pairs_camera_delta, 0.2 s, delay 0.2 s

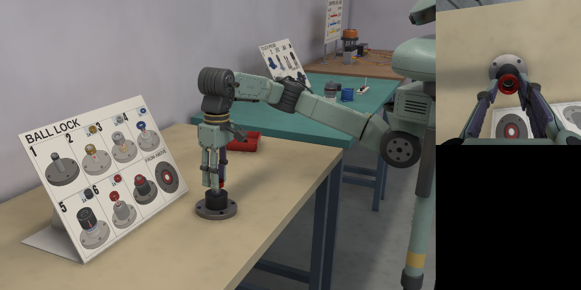R -4 83 1206, 0 95 32, -57 26 -78, 38. Base. Camera 1423, 0 -95 -32

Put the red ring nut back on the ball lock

position x=+0 y=+12 z=+4 rotation rx=+0.0 ry=+0.1 rz=+0.0 grip=-8 | base forward=+0 left=+0 turn_left=+0.0
